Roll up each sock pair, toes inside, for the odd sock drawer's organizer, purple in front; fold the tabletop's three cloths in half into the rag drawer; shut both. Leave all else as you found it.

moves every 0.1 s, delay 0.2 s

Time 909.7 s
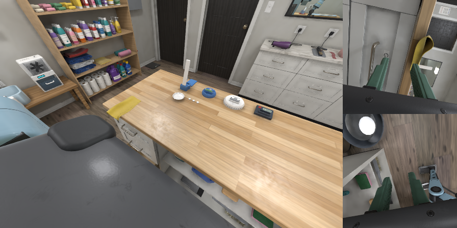C546 R615643196500600500443500418031e624515175 L407640356551513585509401510041e376555305 E535546

L503490507513503491500
L502493505509502493500
L501495503506502495500
L501497502
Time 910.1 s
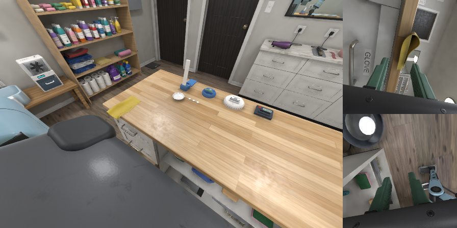C546 R615643196500600500443500418031e624515175 L408635360555486582492401488041e378566305 E535546

hold
hold
hold
E505496
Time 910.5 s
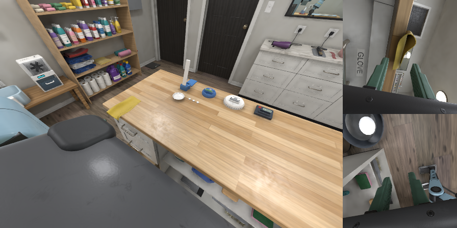C546 R615643196500600500443500418031e624515175 L409634360556481581489402485041e378568305 E535546

E519489
E530483
E528484
hold
hold
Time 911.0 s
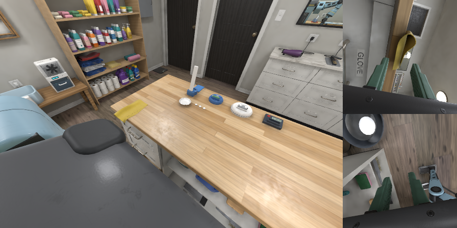C543 R611644184500600500435500424031e618516163 L421635368563481575487402486041e386569315 E541543

hold
hold
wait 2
L502498504501500499500
L505496508502500498503
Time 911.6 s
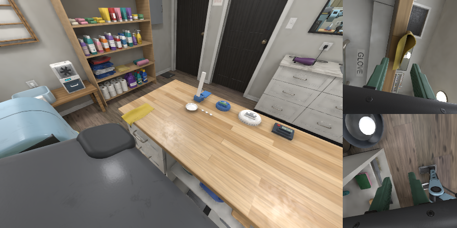C542 R610645181500600500433500426031e617517159 L425635370565481573487402486041e388569318 E542542

L507495512503500498500
L508495513503500498500
L508496511
L508496509
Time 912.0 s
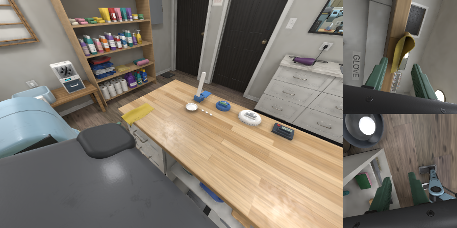C542 R610645181500600500433500426031e617517159 L427634374565477572485403483044e390571318 E542542

L507496508
L507497508
L507498508
L506497507
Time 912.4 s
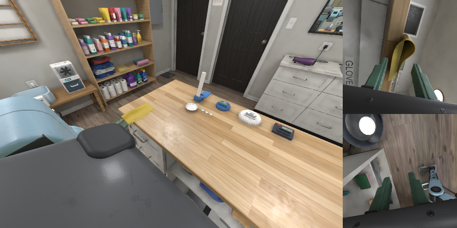C542 R610645181500600500433500426031e617517159 L430632377565476572484403482044e390570319 E542542

L504496504
L501494501500500500494
L499494499498500501500
L499494499497500503495
